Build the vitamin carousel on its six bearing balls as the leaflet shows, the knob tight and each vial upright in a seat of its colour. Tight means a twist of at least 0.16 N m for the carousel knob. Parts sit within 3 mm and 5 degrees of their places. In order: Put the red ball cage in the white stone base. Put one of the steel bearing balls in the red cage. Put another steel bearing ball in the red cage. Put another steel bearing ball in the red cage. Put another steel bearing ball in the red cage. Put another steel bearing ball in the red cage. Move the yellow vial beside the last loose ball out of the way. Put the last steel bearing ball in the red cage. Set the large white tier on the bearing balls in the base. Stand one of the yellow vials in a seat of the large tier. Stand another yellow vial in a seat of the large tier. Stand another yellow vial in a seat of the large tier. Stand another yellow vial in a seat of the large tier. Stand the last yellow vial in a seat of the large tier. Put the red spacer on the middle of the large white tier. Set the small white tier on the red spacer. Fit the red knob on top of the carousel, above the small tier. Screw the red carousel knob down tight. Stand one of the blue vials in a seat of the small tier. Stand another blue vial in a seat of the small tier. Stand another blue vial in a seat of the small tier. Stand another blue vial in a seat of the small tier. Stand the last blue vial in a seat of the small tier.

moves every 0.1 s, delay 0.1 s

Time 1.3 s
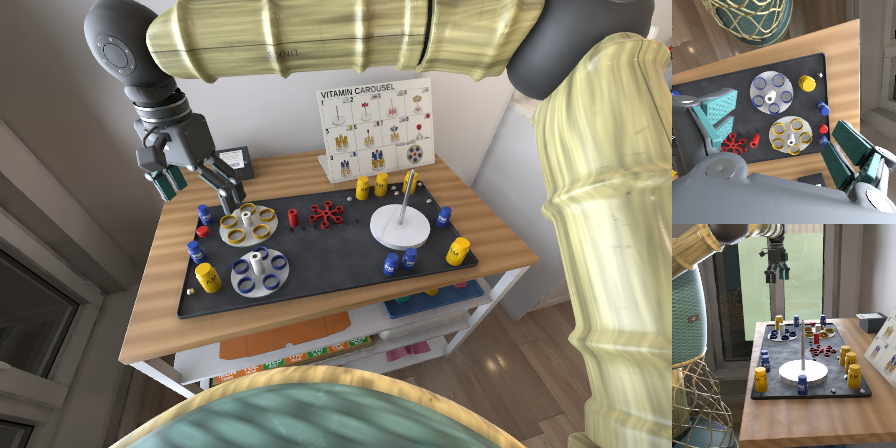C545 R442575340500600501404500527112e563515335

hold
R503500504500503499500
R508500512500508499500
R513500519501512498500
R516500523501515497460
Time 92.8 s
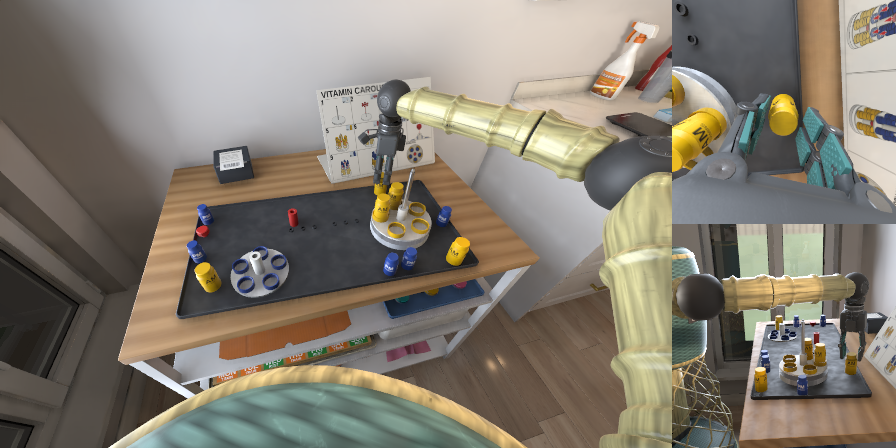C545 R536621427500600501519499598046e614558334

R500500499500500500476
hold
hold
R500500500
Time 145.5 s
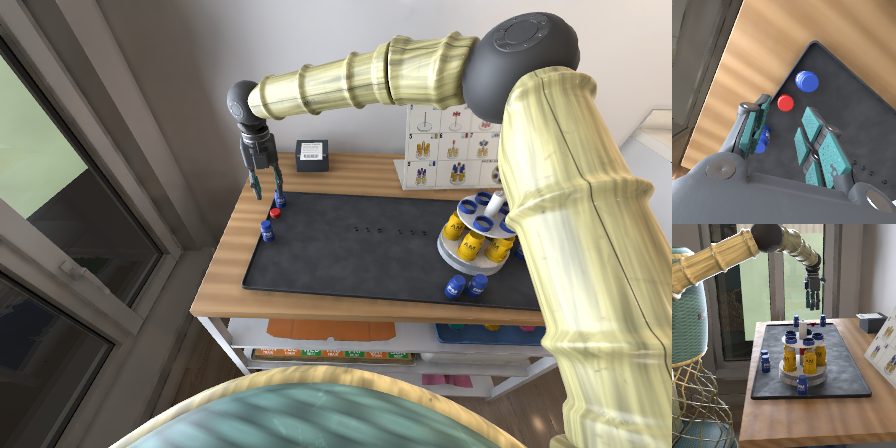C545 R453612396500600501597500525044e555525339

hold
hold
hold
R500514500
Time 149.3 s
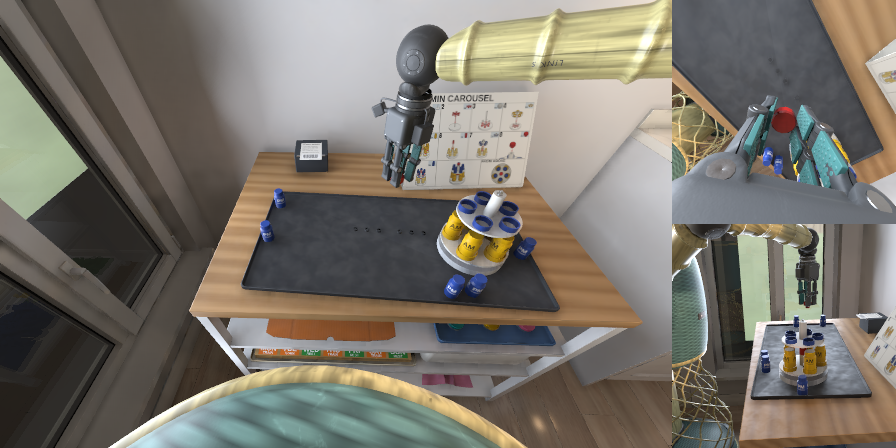C545 R541584376499600501582500557029e636511299

R550487489499494500500
R551492489500494500500
R552496489500495499500
R551498488500495499500
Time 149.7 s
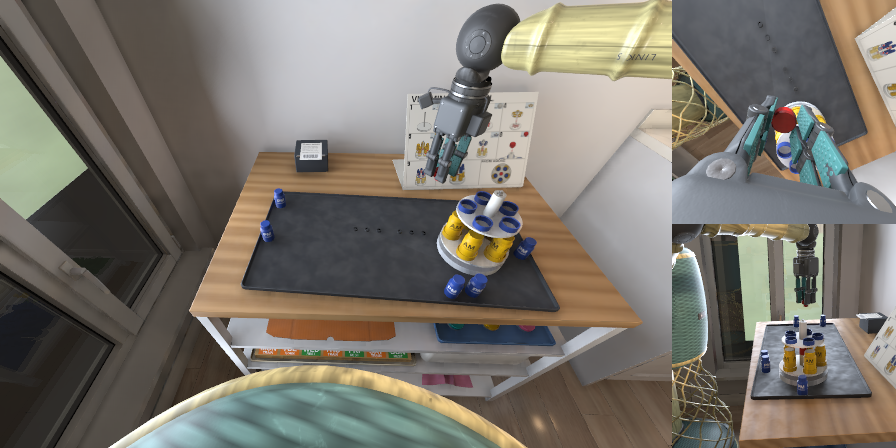C545 R560579372499600501577500563029e647513288

R551500488499495499500
R550500488499495499500e526517470
R541500491500495499500
R528501494500496500500
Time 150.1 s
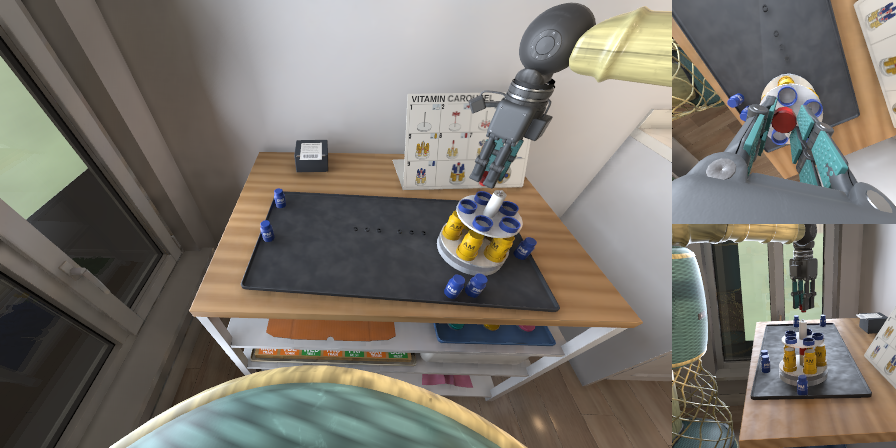C545 R583578367500600501572500569029e660519274

R514500497499493500500
R504499499500490499500
R500500500500493499500
hold
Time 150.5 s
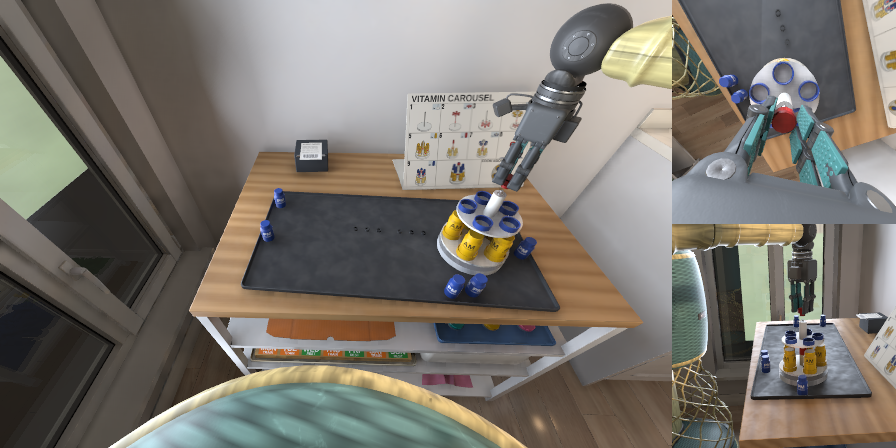C545 R591578365500600501563499577029e664523269

hold
hold
R499499501
hold
hold
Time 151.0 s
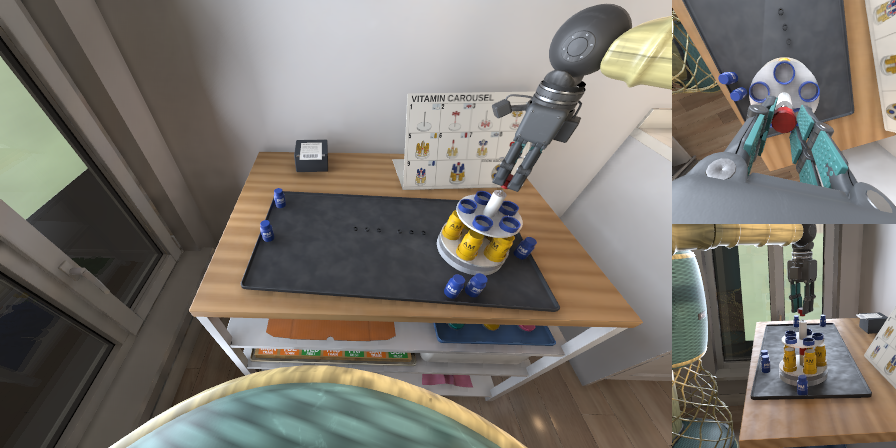C545 R591578365500600501563500578029e664523269

hold
R499501500
R499503500
R499505500
R499505500
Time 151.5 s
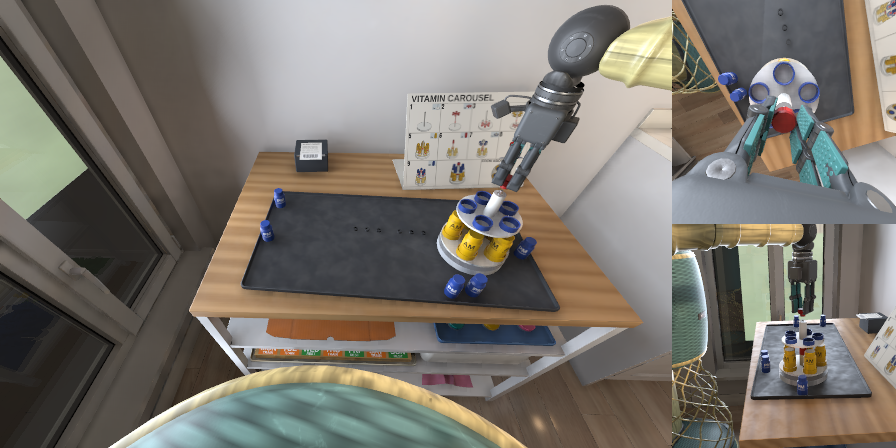C545 R591579365500600501563500578029e664523269

R499505500
R499505501
R499506501
R499505500501500500500
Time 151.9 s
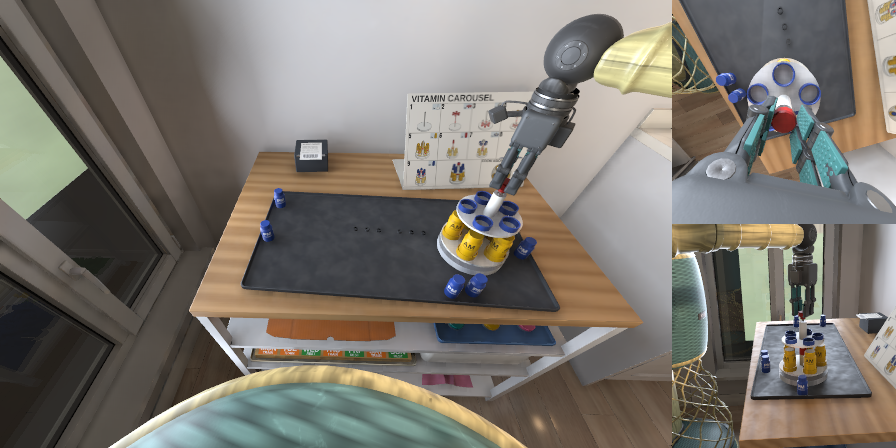C545 R591582366500600501563499578029e664523270

R499498500500500500500
R499498500500500500500
hold
hold
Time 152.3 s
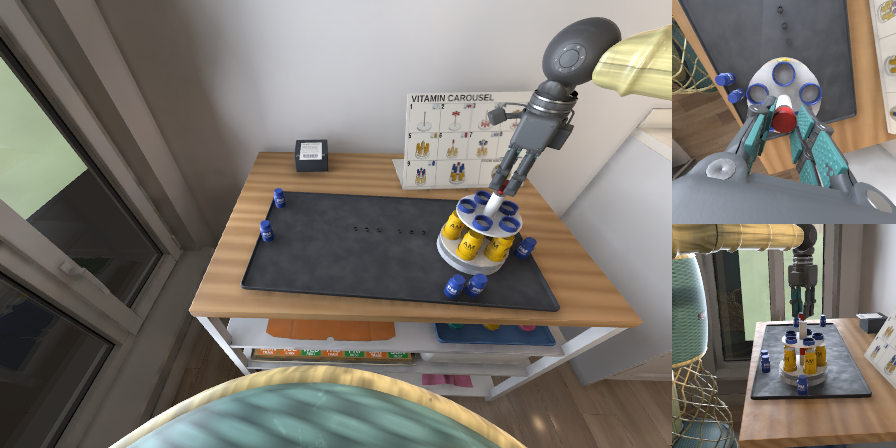C545 R591582365500600501563499578029e664524270

hold
hold
R499499500500520500500
R499501500500540500500
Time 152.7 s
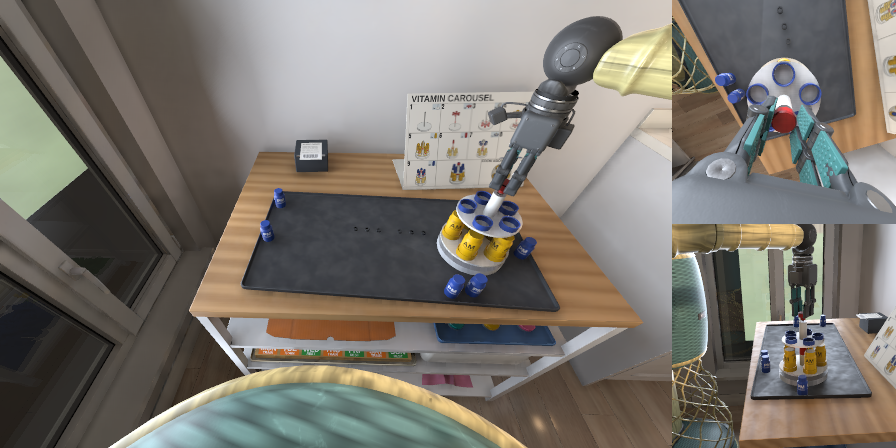C545 R591582366500600501572499569029e664523270

R499500500500547500500
R499499500500547500500
R499499500500547500500e496490497
R499499500500548500500
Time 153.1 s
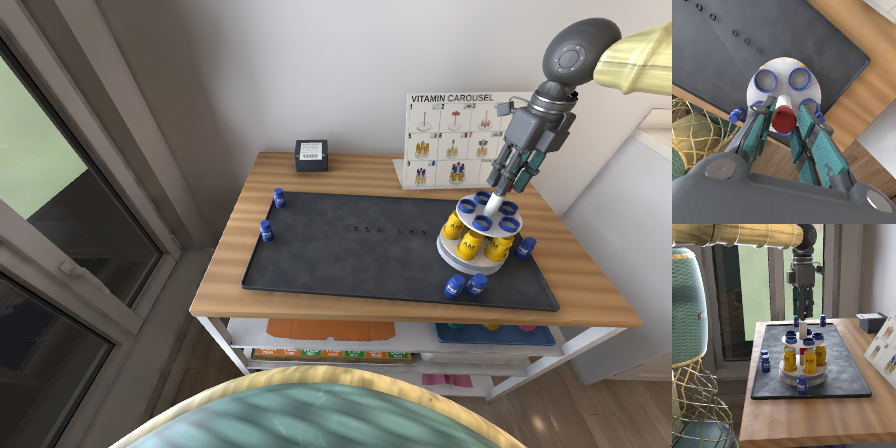C545 R591582366500600501599500513029e662518268

R499499500500548501500
R499499500500547500500
R499499500500547500500
R499499500500547501500e494488497
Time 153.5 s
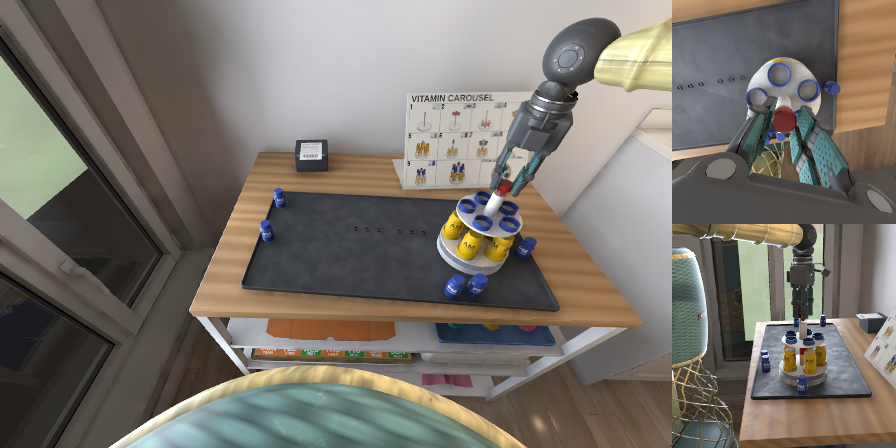C545 R591582366500600501577501436029e658510267

R499499500500547501500
R499499500500548501500
R499499500500548500500
R499499500500547500500e490484497
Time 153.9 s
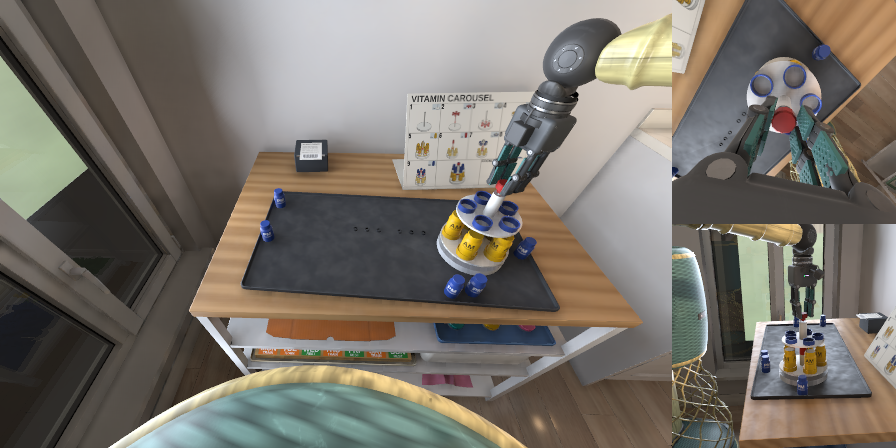C545 R591583366500600501523501403029e656506266

R499499500500547500500
R499499500500544500500
R499499500500527500500
R499499500500509500500
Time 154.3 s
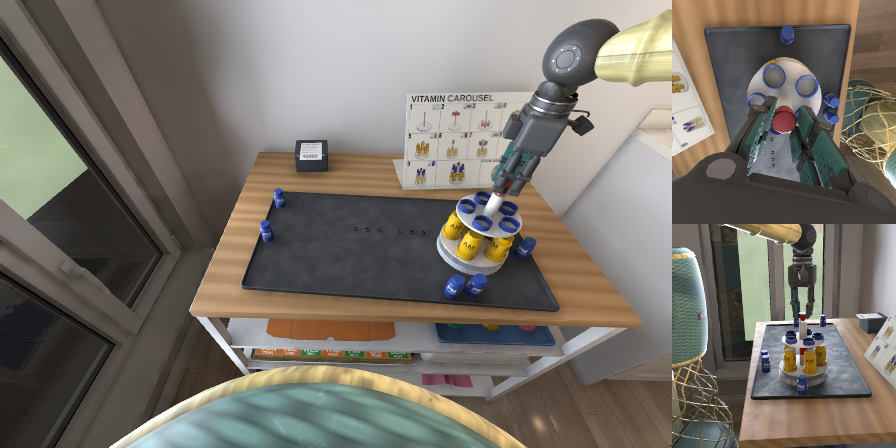C545 R591583366500600501457501410029e650497264

hold
hold
R499499500500500500513
hold
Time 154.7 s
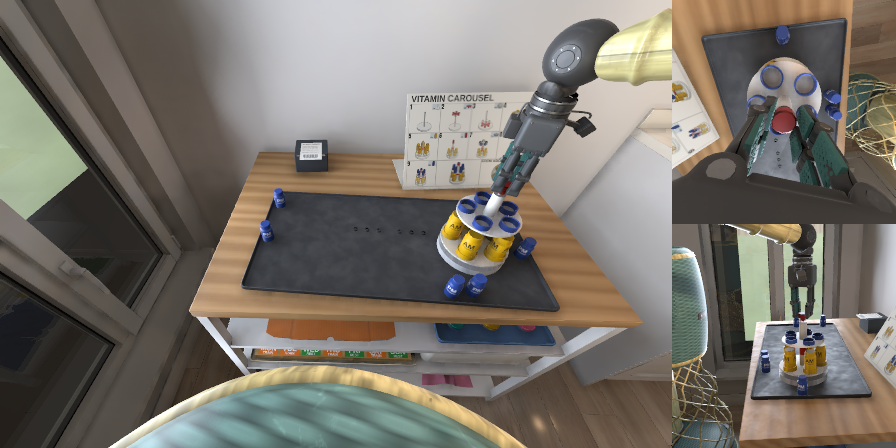C545 R591583366500600501455501410029e650497264

hold
hold
R500500500500496500500
R500500500500478500500
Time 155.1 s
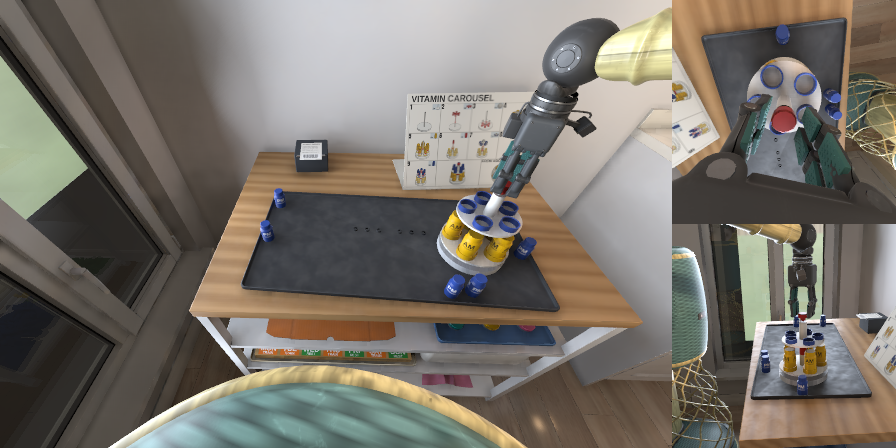C545 R591582366500600501456501410042e650497264

R499500500500459500500
R500500500500450500500e515522504
R500500500500449500500
R500501500500449500500
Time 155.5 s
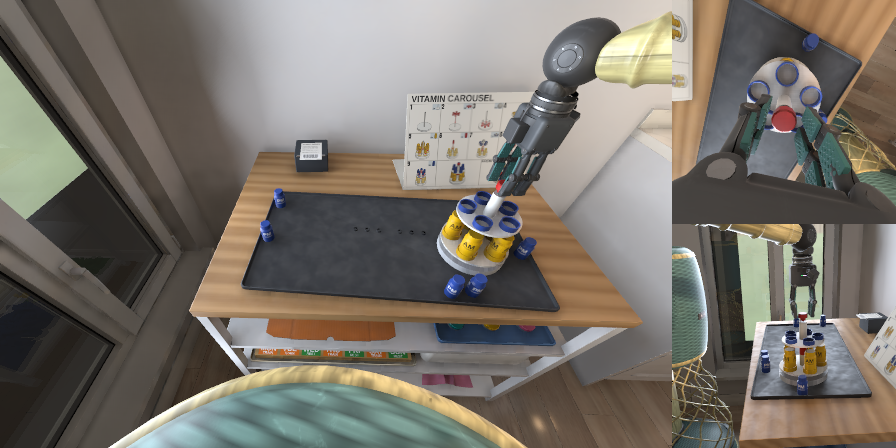C545 R590582366500600501526501403042e655505266

R499500500500449500500
R499500500501449500500
R499500500501449500500e510519503
R500500500500449500500
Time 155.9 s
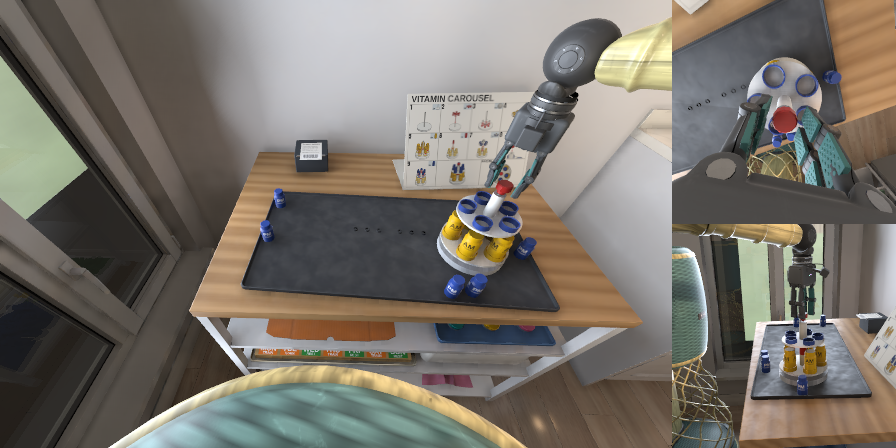C545 R591582366500600501581501442042e659511266

R500500501500449500500
R499500500500449500500
R499500499500449499500
R500500500500450499500e506515504
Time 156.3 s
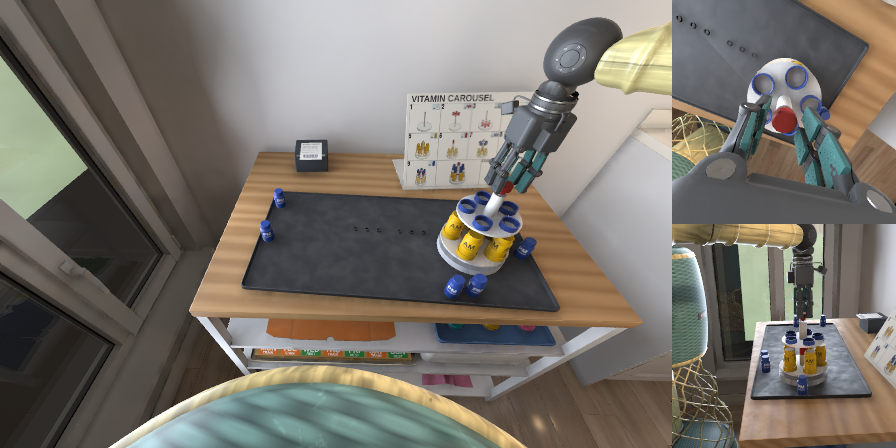C545 R591582366500600501599500516042e662518268

R499500500500449500500
R499501500500449500500
R499500500500449500500
R499500500500449500500
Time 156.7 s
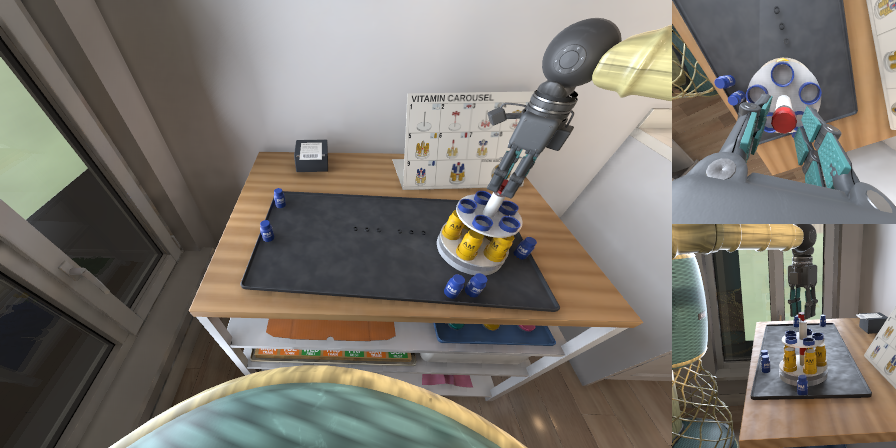C545 R590582366500600501550499587042e665525270

R500500500500450500500
R500500500500449500500e504514504
R499500500500449500500
R499500500500449500500
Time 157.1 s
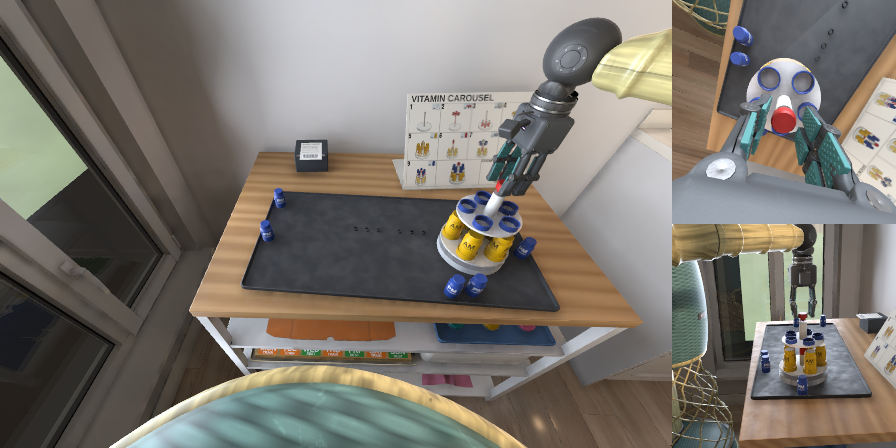C545 R591582366500600501474499597042e666530271

R499500500500449500500
R499500500501449500500
R499500500501449500500e503512503
R500500500500449499500
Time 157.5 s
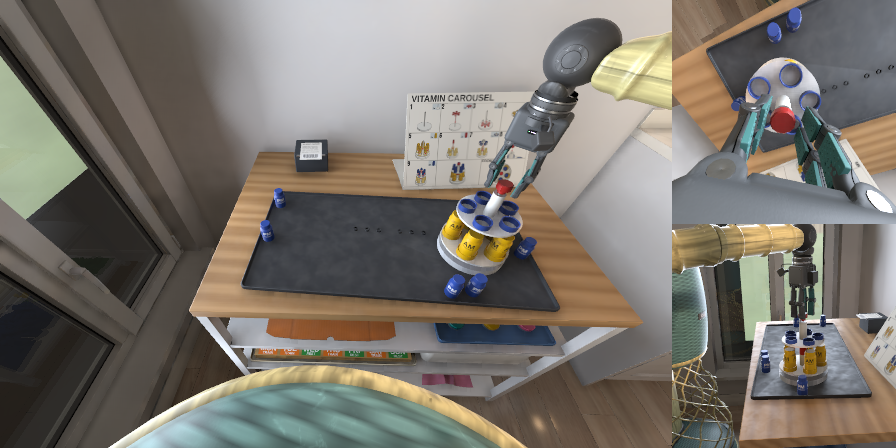C545 R590582366499600501419499558042e667533272

R500500500500449499500
R499499500500450500500
R499499500500453500500e502511503
R500501500500471500500
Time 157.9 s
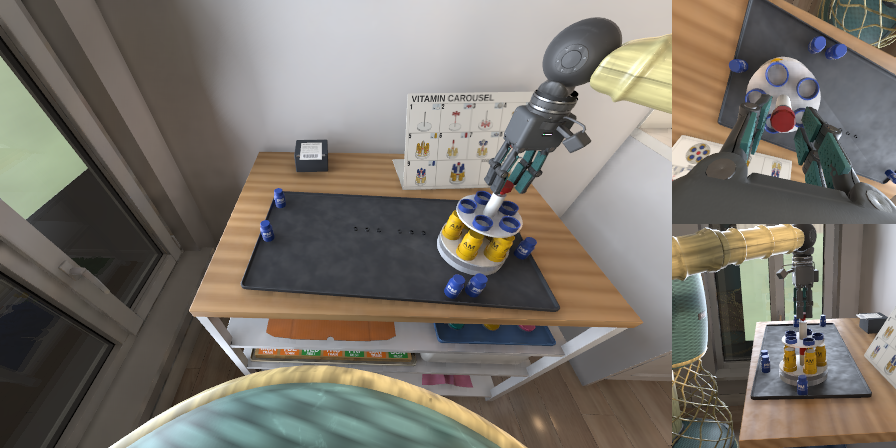C545 R591582366500600501403500476042e668539274

R500501500500490500500
R499499500
hold
hold
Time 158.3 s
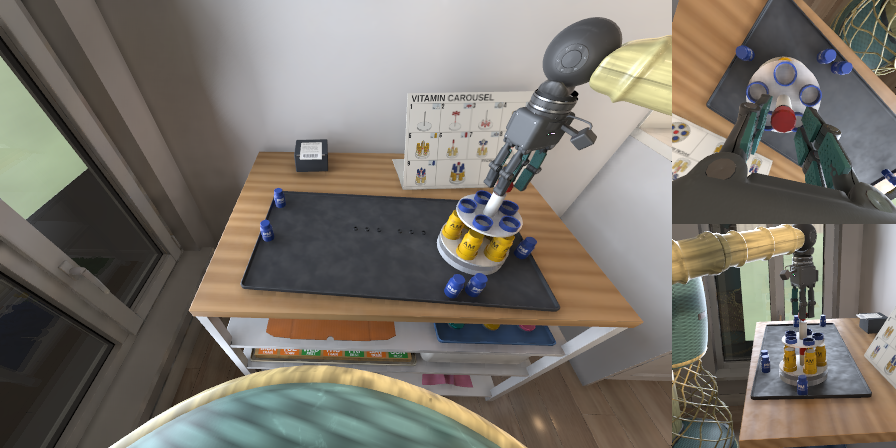C545 R591582366499600501405500468042e668539274

hold
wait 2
R500500499500500500495
R501501499500500500483
hold
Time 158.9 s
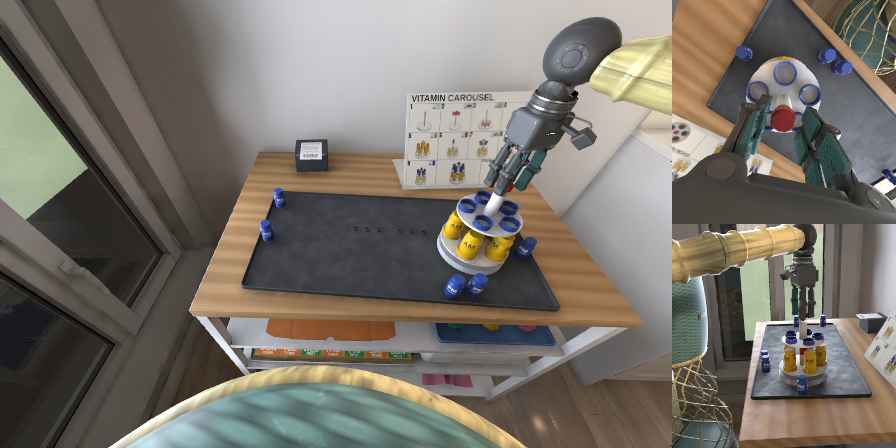C545 R591582365499600501405500468032e669539274

hold
hold
R500500500500503499495
R500500500500522499500
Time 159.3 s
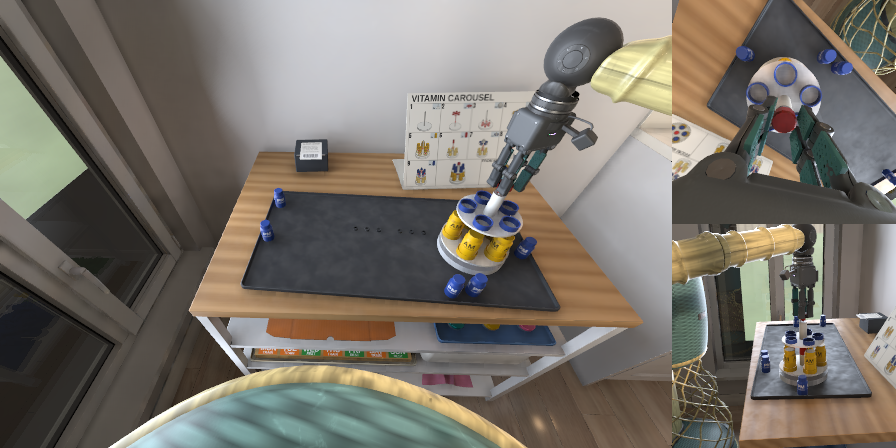C545 R591582366500600501405500468029e669539274

R500501500500542500500
R500501500500549500500
R500501500500551500500e498491498
R500500500500551500500
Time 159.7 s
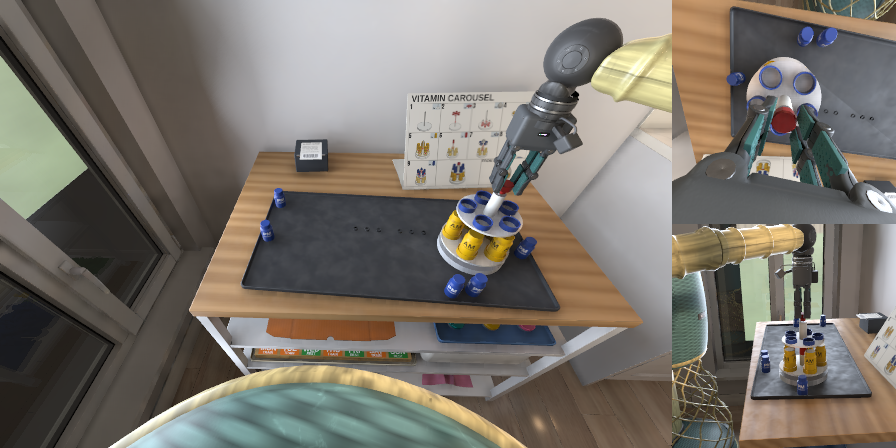C545 R591582366500600501404499529029e668536273

R500500500500551500500
R500500500499551500500e498492498
R500500500499551500500
R500500500500551500500
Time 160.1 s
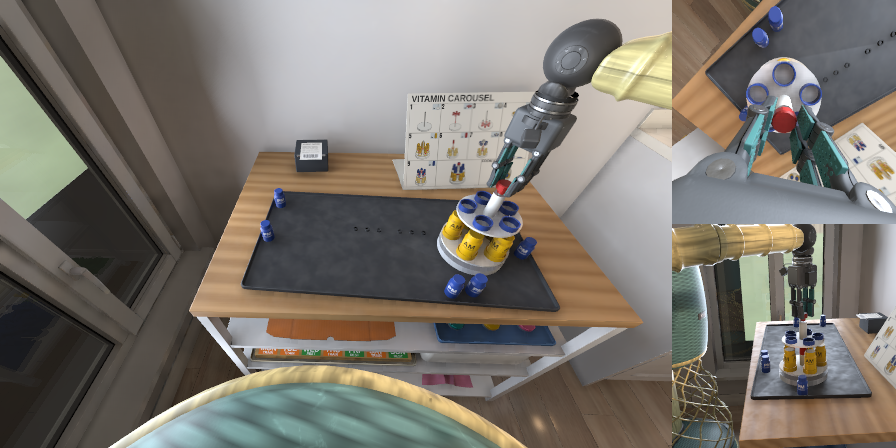C545 R591582366500600501453499588029e667532272

R500500500500551500500
R500500500500551500500
R500500500500551500500e497491498
R500500500500551500500
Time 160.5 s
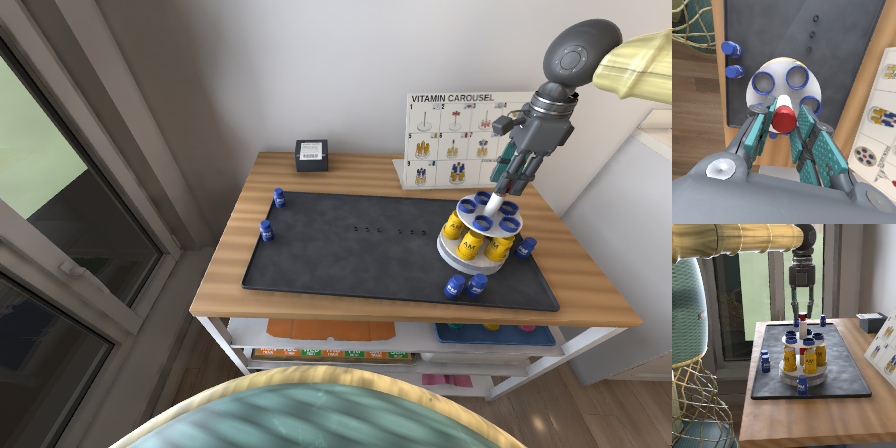C545 R591583366500600501529499596029e666527270

R500500500500551500500
R500500500500552500500
R500500500500551501500
R500500500500551501500e496490497
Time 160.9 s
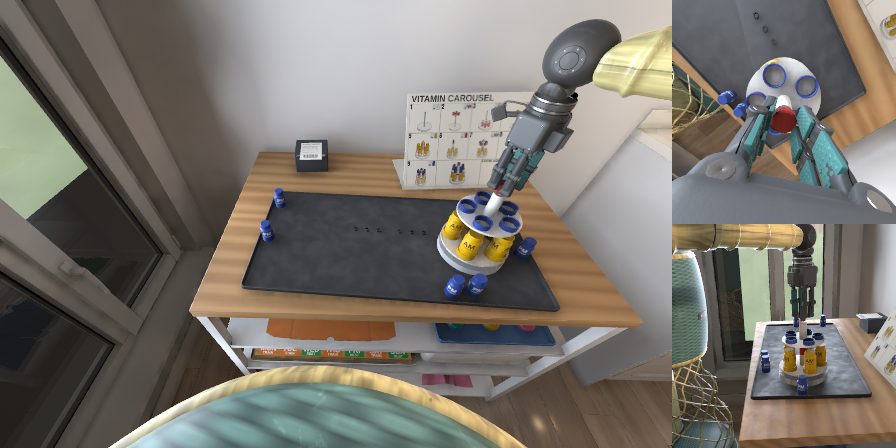C545 R591583366500600501592500538029e663520269

R500500500500551500500
R499500500500551500500
R499500500500551501500
R500500500500550501500e494488497
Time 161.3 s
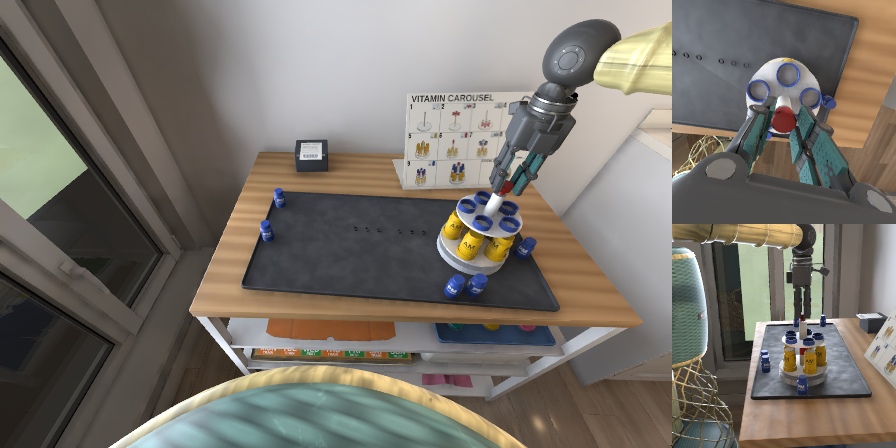C545 R591583366500600501596500470029e661516268

R500500500500551501500
R499500500500551500500
R499500500500551500500
R499500500500551501500e492485497
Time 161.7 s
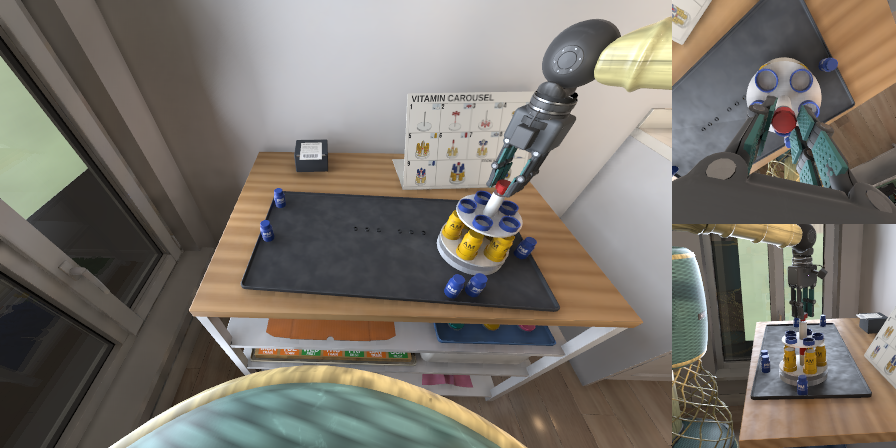C545 R591583366500600501547501412029e658509266

R499500500500551500500
R499500500500551500500
R499500500500547500500
R499500500500529500500e494492498
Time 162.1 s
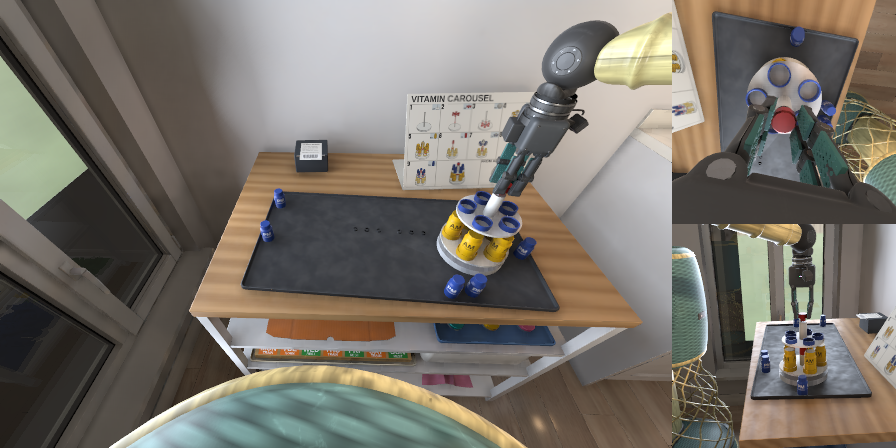C545 R591583366500600501472501404029e653501265

hold
R500500500500501501500
hold
R499500500500500500513
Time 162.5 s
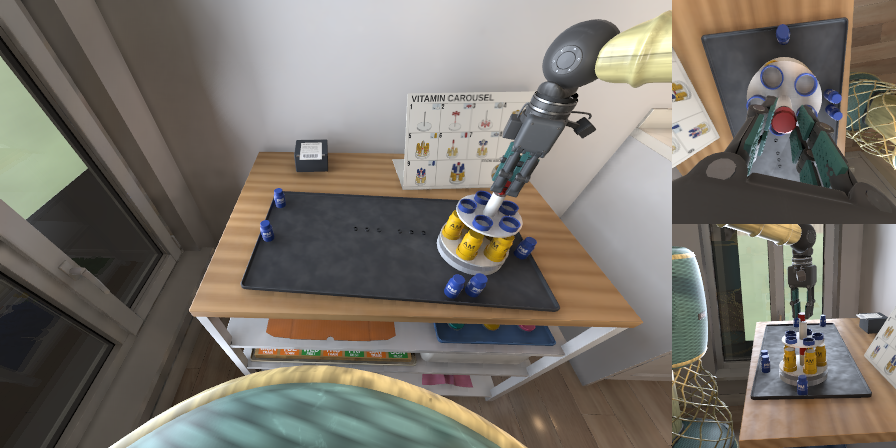C545 R591583366500600501456501410029e651499264

hold
hold
R500499500
R500499500500496500500
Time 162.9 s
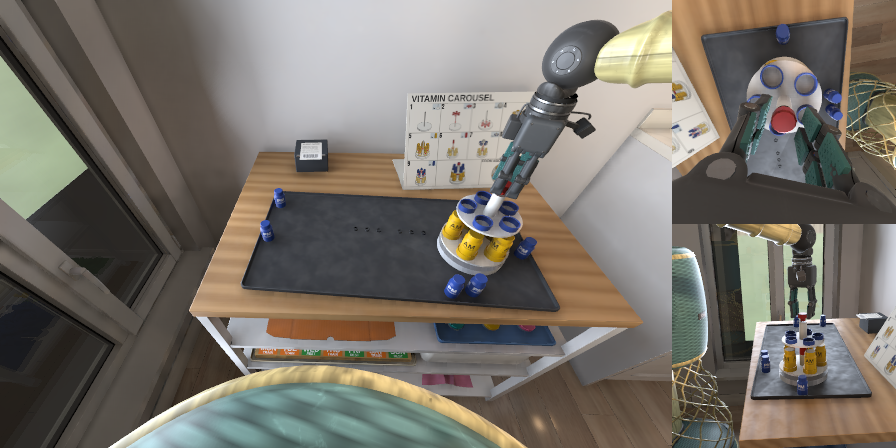C545 R591583366500600501456501410042e651499264

R500500500500478500500
R499500500500459500500
R500500500500451500500
R500500500500449499500
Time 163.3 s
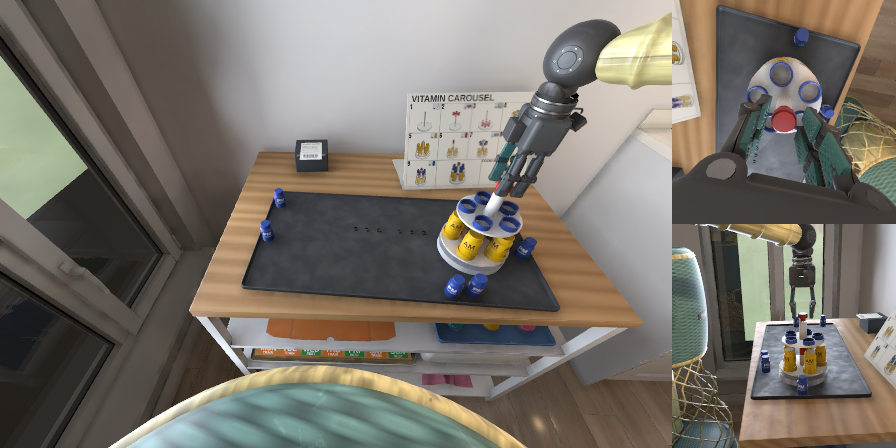C545 R591583365500600501497501400042e654502265

R499500500500449499500
R499500500500449500500e511519504
R500500500500449500500
R500501500500449500500
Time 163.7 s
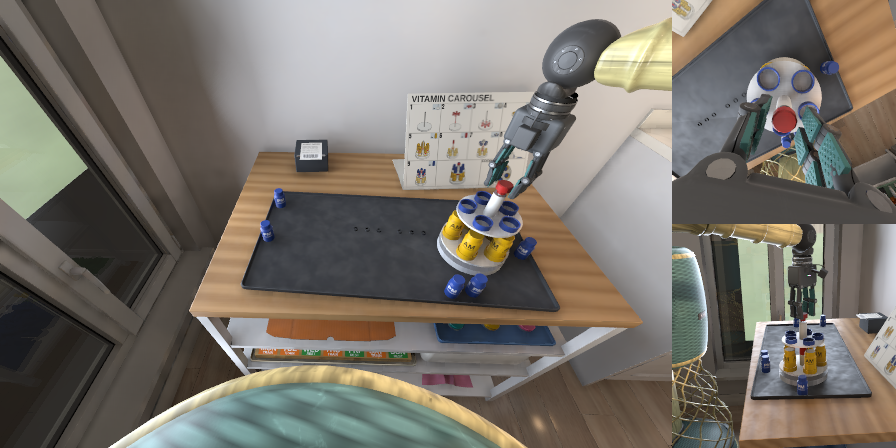C545 R591583366500600501575501434042e659512267

R499500500500449500500
R499500500500449500500e507517504
R500500500500449500500
R500500500500450500500
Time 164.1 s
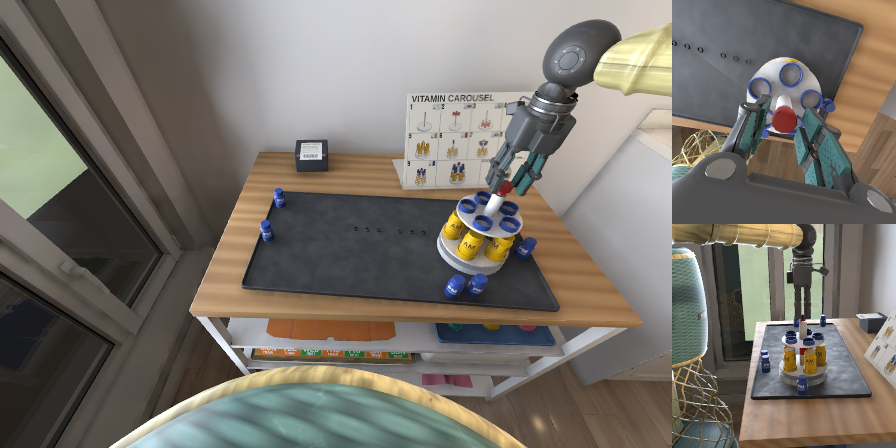C545 R591583366500600501600500507042e662519268

R499500500500450500500
R499500500500449500500
R500500500501448499500e506514503
R500500500500449499500
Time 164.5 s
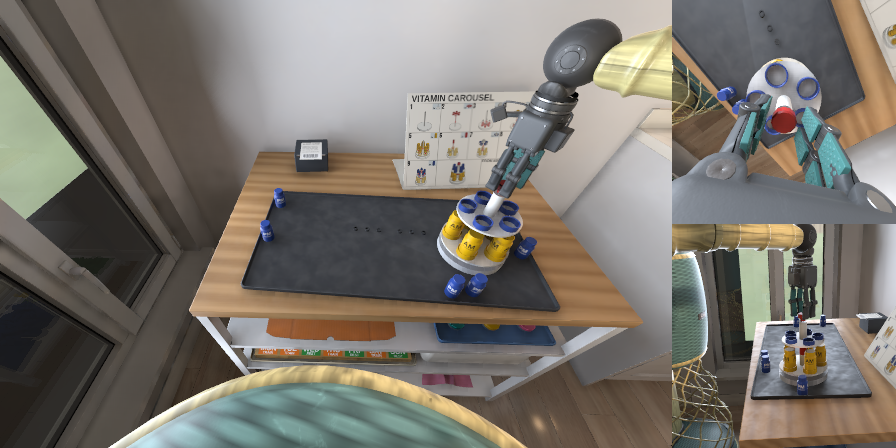C545 R591583366500600501566499575042e665524270

R499500500500449500500
R499500500500449500500
R500500499500449500500e504514503
R500500500500449500500
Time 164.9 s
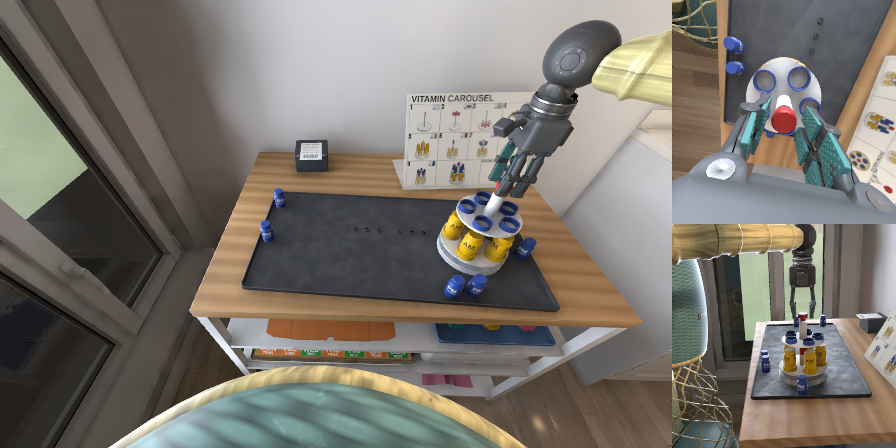C545 R591583365500600501493499600042e666530271

R500500500500450500500
R499500500500450499500
R499500500500449499500
R499500500500448500500e503512503
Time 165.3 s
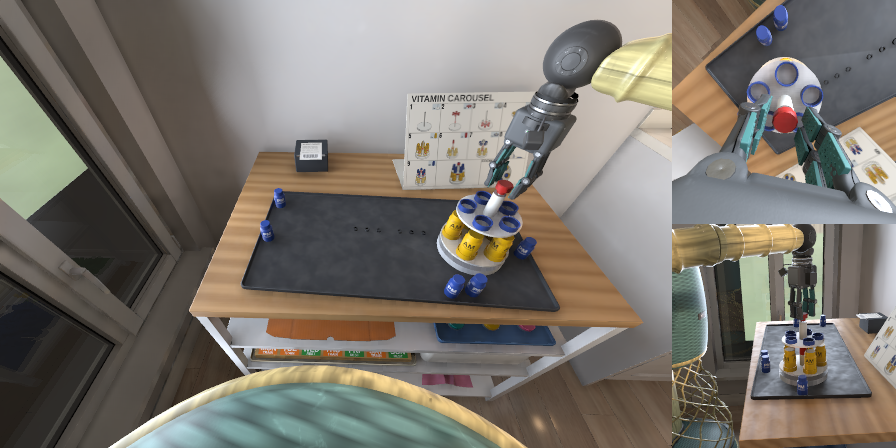C545 R591583366500600501425499566042e667533272

R500500500500449500500
R500500500500449500500
R499499500500449500500
R499500500500453499500e502510503
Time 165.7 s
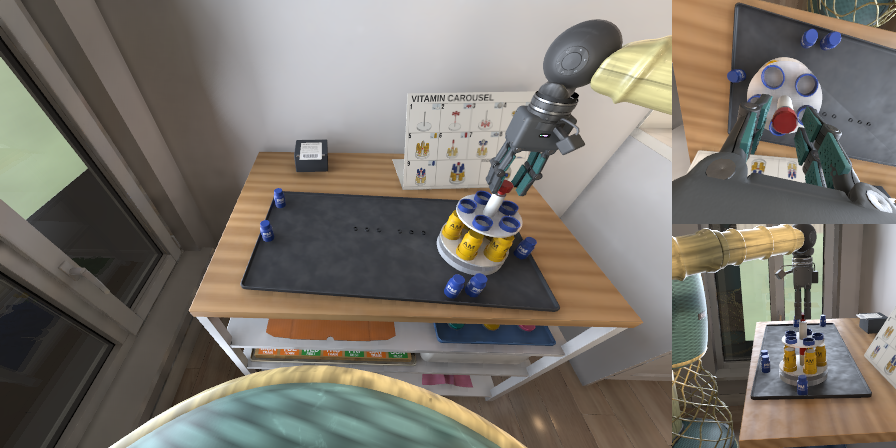C545 R591583366500600501400500503042e668537273

R500501500500471499500
R500500500500490500500
hold
hold
